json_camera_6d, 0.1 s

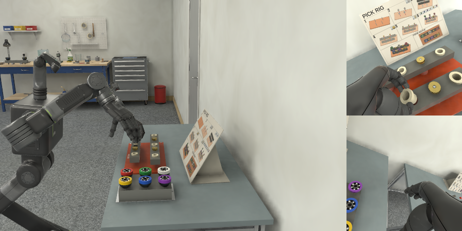R -183 78 1189, 0 96 27, 91 11 -39, 96, tips 15 -12 123, 21 106 124, 4 106 125, -13 107 122, -28 104 102. L -214 128 1782, 3 100 -2, -100 3 -6, 27, tips 15 -26 124, 24 -68 125, 7 -68 125, -10 -42 56, -22 -41 51. Base. Camera 706, -1 -97 -26
{"right": {"position": [-0.183, 0.078, 1.189], "rotation": [0.408, -0.244, 0.880, 0.913, 0.106, -0.394], "gripper": 0.096, "thumb": [0.015, -0.012, 0.123], "index": [0.021, 0.106, 0.124], "middle": [0.004, 0.106, 0.125], "ring": [-0.013, 0.107, 0.122], "little": [-0.028, 0.104, 0.102]}, "left": {"position": [-0.214, 0.128, 1.782], "rotation": [0.063, -0.019, -0.998, -0.998, 0.027, -0.064], "gripper": 0.027, "thumb": [0.015, -0.026, 0.124], "index": [0.024, -0.068, 0.125], "middle": [0.007, -0.068, 0.125], "ring": [-0.010, -0.042, 0.056], "little": [-0.022, -0.041, 0.051]}, "base": [0.000, 0.000, 0.000]}

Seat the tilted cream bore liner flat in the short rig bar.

{"right": {"position": [-0.183, 0.078, 1.189], "rotation": [0.408, -0.243, 0.880, 0.913, 0.105, -0.394], "gripper": 0.096, "thumb": [0.015, -0.012, 0.123], "index": [0.021, 0.106, 0.124], "middle": [0.004, 0.106, 0.125], "ring": [-0.013, 0.107, 0.122], "little": [-0.028, 0.104, 0.102]}, "left": {"position": [-0.213, 0.129, 1.778], "rotation": [0.067, 0.100, -0.993, -0.998, 0.023, -0.065], "gripper": 0.012, "thumb": [0.017, -0.041, 0.120], "index": [0.023, -0.060, 0.123], "middle": [0.006, -0.060, 0.123], "ring": [-0.010, -0.042, 0.057], "little": [-0.021, -0.041, 0.051]}, "base": [0.000, 0.000, 0.000]}
